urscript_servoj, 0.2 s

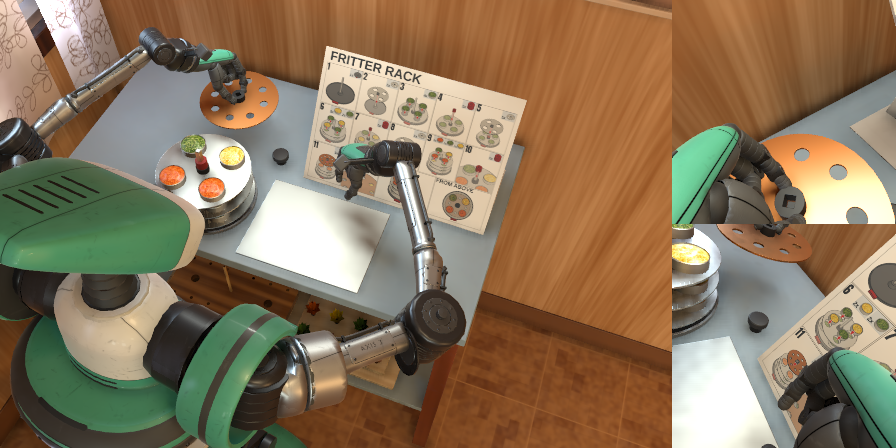R joints 77 39 -68 83 94 -62 -10, 568 -78 93, -20 16 -97, 64 77 0, 20, tips 15 22 124, 15 71 126, 7 43 74, -10 40 66, -22 40 59. L joints 71 52 -53 84 75 -60 31, 643 232 146, 0 -40 -92, -100 2 -1, 12, tips 15 -27 124, 15 -65 125, 6 -44 63, -10 -41 56, -22 -41 52. Torso joints 233. Base. Camera -188 -495 1213, 49 28 -83, 49 -87 -1
servoj([1.3368, 0.6856, -1.1794, 1.4447, 1.6347, -1.0895, -0.1735]) # right
rq_move(202) # right
set_thumb([0.015, 0.022, 0.124]) # right
set_index([0.015, 0.071, 0.126]) # right
set_middle([0.007, 0.043, 0.074]) # right
set_ring([-0.010, 0.040, 0.066]) # right
set_little([-0.022, 0.040, 0.059]) # right
servoj([1.2394, 0.9021, -0.9270, 1.4642, 1.3099, -1.0410, 0.5392]) # left
rq_move(222) # left
set_thumb([0.015, -0.027, 0.124]) # left
set_index([0.015, -0.065, 0.125]) # left
set_middle([0.006, -0.044, 0.063]) # left
set_ring([-0.010, -0.041, 0.056]) # left
set_little([-0.022, -0.041, 0.052]) # left
set_torso([0.233])
set_base([0.000, 0.000, 0.0000])

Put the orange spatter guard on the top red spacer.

servoj([1.3369, 0.6865, -1.1796, 1.4465, 1.6339, -1.0891, -0.1725]) # right
rq_move(204) # right
set_thumb([0.015, 0.023, 0.125]) # right
set_ring([-0.010, 0.040, 0.065]) # right
set_little([-0.021, 0.040, 0.059]) # right
servoj([1.2348, 0.9481, -0.8766, 1.5175, 1.4698, -1.1124, 0.3583]) # left
rq_move(255) # left
set_thumb([0.016, -0.040, 0.121]) # left
set_index([0.017, -0.052, 0.121]) # left
set_ring([-0.010, -0.043, 0.056]) # left
set_little([-0.022, -0.042, 0.051]) # left
set_base([0.000, 0.000, 0.0002])
